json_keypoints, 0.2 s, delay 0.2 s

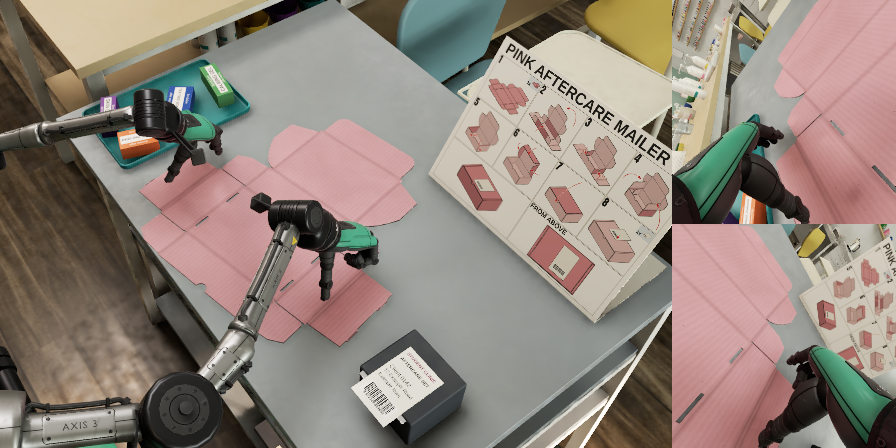R 682 -181 862, -5 -25 -97, 97 21 -11, 72, tips 15 -12 123, 15 106 124, 6 44 74, -10 40 66, -21 39 60. L 601 201 864, -15 21 -97, -97 -21 11, 96, tips 15 12 123, 21 -106 124, 4 -106 125, -13 -107 122, -28 -104 102. Base. Camera 233 -754 1895, 37 51 -78, 80 -60 0
{"right": {"points": [687.9, -150.6, 978.2, 637.2, -190.4, 867.1, 726.5, -171.0, 857.3], "thumb": [15.1, -12.3, 123.0], "index": [15.3, 105.6, 123.7], "middle": [6.0, 43.8, 74.3], "ring": [-10.1, 39.9, 66.4], "little": [-21.2, 38.9, 59.8]}, "left": {"points": [619.6, 176.0, 980.1, 545.0, 189.4, 870.4, 657.8, 213.3, 858.0], "thumb": [15.1, 12.0, 123.1], "index": [21.1, -105.7, 124.2], "middle": [4.0, -106.2, 125.3], "ring": [-12.5, -106.9, 121.5], "little": [-28.1, -104.4, 102.2]}, "base": [0.0, 0.0, 0.000]}

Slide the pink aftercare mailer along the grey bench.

{"right": {"points": [674.3, -147.2, 949.6, 624.0, -187.0, 838.4, 712.9, -167.5, 828.8], "thumb": [14.9, -12.0, 123.1], "index": [15.6, 105.7, 124.2], "middle": [5.7, 43.3, 74.3], "ring": [-10.1, 39.9, 66.2], "little": [-21.7, 38.9, 59.6]}, "left": {"points": [609.6, 169.4, 953.2, 535.3, 182.7, 843.4, 648.2, 206.7, 831.2]}, "base": [0.2, 0.1, 0.000]}
